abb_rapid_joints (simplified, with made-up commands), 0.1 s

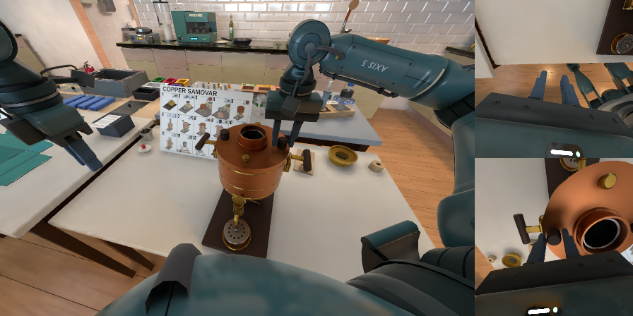R joints 104 57 -84 116 -76 102 -95, 391 -233 258, 1 0 -100, 41 91 0, 31. L joints 111 48 -90 107 108 -100 17, 418 200 282, 0 0 -100, -69 -72 0, 28. Torso joints 315. Base. Head -17 43. Camera 109 -24 508, 70 -21 -68, -29 -96 0
T_ROB_R: MoveAbsJ [104.3,56.8,-84.5,115.5,-75.6,102.2,-94.9], v10, fine, tool0;
T_ROB_R: g_MoveTo 31.4;
T_ROB_L: MoveAbsJ [110.9,48.3,-89.9,107.3,107.9,-100.4,16.9], v10, fine, tool0;
T_ROB_L: g_MoveTo 27.6;
Set_torso [315.2];
Set_base [0.0,0.0,0.0];
Set_head [-16.8,43.1];

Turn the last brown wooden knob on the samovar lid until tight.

T_ROB_R: MoveAbsJ [103.2,56.4,-83.2,115.1,-75.7,103.2,-123.3], v60, fine, tool0;
T_ROB_L: MoveAbsJ [110.9,48.3,-89.9,107.3,108.0,-100.5,16.9], v10, fine, tool0;
Set_base [0.1,0.1,0.0];
